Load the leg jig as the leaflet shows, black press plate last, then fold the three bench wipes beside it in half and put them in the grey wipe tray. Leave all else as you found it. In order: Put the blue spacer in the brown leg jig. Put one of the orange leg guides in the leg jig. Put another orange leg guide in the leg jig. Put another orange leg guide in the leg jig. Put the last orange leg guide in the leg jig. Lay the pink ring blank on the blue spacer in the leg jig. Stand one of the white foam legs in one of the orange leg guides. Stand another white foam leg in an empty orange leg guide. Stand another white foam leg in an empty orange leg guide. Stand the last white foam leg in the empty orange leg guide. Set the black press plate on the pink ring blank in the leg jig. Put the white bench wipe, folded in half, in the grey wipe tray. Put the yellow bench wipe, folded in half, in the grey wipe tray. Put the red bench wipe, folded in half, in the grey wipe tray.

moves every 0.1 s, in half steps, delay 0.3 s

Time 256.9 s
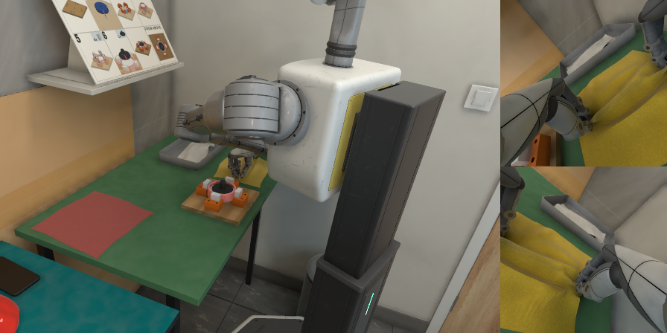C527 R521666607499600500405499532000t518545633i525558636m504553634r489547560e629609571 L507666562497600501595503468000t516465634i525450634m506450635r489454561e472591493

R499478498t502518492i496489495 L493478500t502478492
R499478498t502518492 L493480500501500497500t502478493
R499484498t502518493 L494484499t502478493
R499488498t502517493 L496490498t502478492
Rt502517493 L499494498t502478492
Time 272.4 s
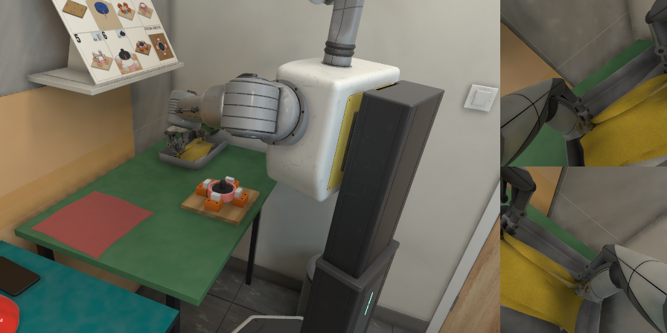C527 R459660632500600500406500533000t517539635i526553636m504552635r489547560e559601580 L440660589499600500594501467000t516465634i525450634m506450635r489453560e466582494

Rt503524491m502491495 Lt502478492
Rt502520493i497492497m502493496r500499501 Lt502481494i498505498m500505497r500501501
Rt501509497i499505501m502503499r500498505 Lt501490497i500495500m501495499r500502505
Rt500498499i500510500m501512500r500496508 Lt500499500i501487502m500485501r500502508
Rt499495499i500512500m501514500r500497508 Lt500501500i501485502m500484501r500500507
Rt499492500i500513500m501512501r500499506 Lt499504501i500487500m499487501r500501506
Rt499495500i500507499m500505500 Li499494499m500495500
Rt500499500i500501499m500501500 Lt500501500i500499499
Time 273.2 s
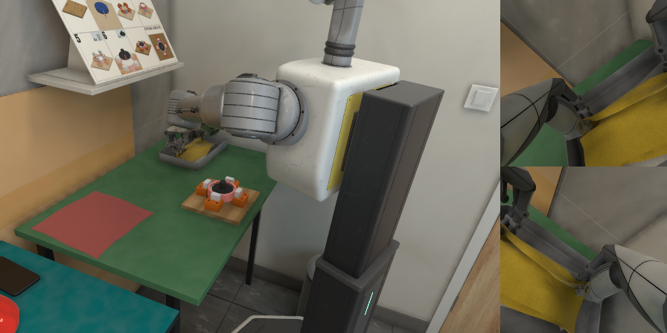C527 R459660632500600500406500533000t517541634i526557637m506557634r489544565e559601580 L440660589499600500594501467002t517462634i526444635m507444634r489456565e466582494

Rm500499500 Lm500501500
R490498499i500501500m500501500 L495498496i500501500m500501500
R479498504t500504499i499499500m500499500 L487498499
R471496507t501509498i499497499m500497499r500501497 L482498502e527498516
R470494505t501513496i499494498m499494498r500500497 L482494502e527494516
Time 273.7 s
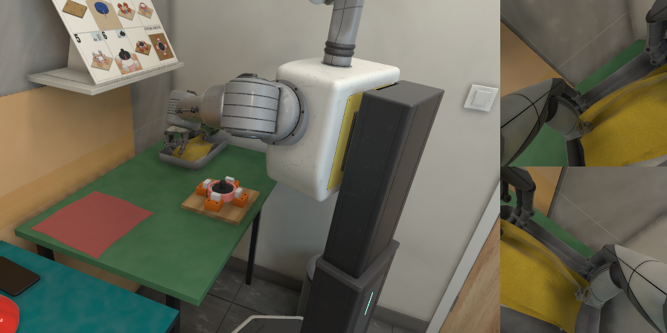C527 R459660632500600500406500533017t516534634i526567635m507567635r489543571e559601580 L440660589499600500594501467016t516465634i526433635m507432635r489457571e466582494

R474488505t501511497r500500497 L484484501e520496513
R478480503t499492502i501503501m500503501r500500503 L487478499500500500500
R485468503i501504502 L491470497
R493460500r500500503 L497460495
R504452495m500501501 L505454492
